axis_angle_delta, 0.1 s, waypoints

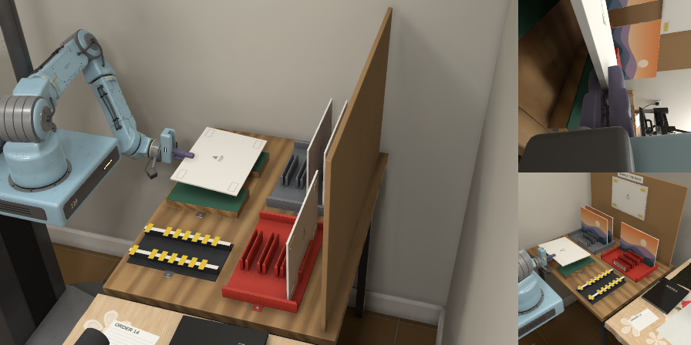R 366 291 76, 100 1 -9, 9 0 100, 4. Base. Camera 1089 -1114 1181, -27 75 -60, 95 31 -4

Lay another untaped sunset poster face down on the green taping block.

position: -0.7 -0.3 -2.0; rotation: 0.05 -1.00 0.00 5.2; gripper: 0.0
base: 0.0 0.1 0.0
